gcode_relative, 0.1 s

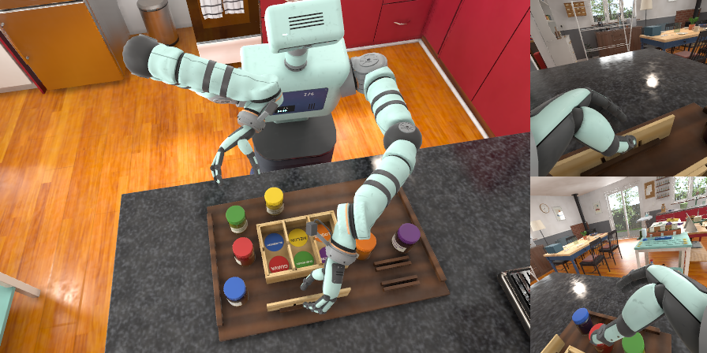R 511 -193 244, 83 9 -54, 11 -99 -1, 70, tips 13 -2 105, 18 80 105, 4 80 105. L 742 -72 86, 5 -62 -79, -100 -8 0, 24, tips 13 -21 104, 18 -57 105, 4 -58 105. Base. Camera 928 -144 856, -56 1 -83, 10 99 -5

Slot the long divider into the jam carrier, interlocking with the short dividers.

T1 G91 G1 X0.0 Y0.0 Z0.0 A0.0 B0.0 C0.0 S70.1
T2 G91 G1 X0.1 Y0.1 Z-7.7 A0.0 B0.0 C0.0 S17.3
T2 M100 (thumb) 0.1 -1.3 0.0
T2 M100 (index) 0.0 1.8 0.1
T2 M100 (middle) 0.0 2.0 0.1
